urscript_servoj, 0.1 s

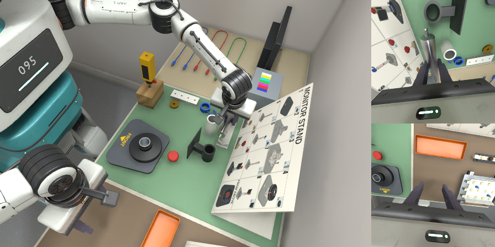R joints 118 49 -112 121 -75 81 -109, 380 -200 177, 0 0 -100, -8 -100 0, 62. L joints 92 20 -105 55 85 -88 -62, 616 256 94, 4 30 -95, -99 13 0, 29. Torso joints 362. Base. Camera 607 -271 770, -16 55 -82, 94 33 4
servoj([2.0630, 0.8637, -1.9611, 2.1104, -1.3059, 1.4077, -1.9019]) # right
rq_move(132) # right
servoj([1.6141, 0.3440, -1.8373, 0.9586, 1.4763, -1.5279, -1.0747]) # left
rq_move(197) # left
set_torso([0.362])
set_base([0.000, 0.000, 0.0000])

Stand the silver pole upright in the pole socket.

servoj([2.0613, 0.8641, -1.9627, 2.1121, -1.3096, 1.4056, -1.9006]) # right
servoj([1.6696, 0.4624, -1.7599, 1.1005, 1.5781, -1.5445, -1.1195]) # left
rq_move(255) # left
set_torso([0.363])
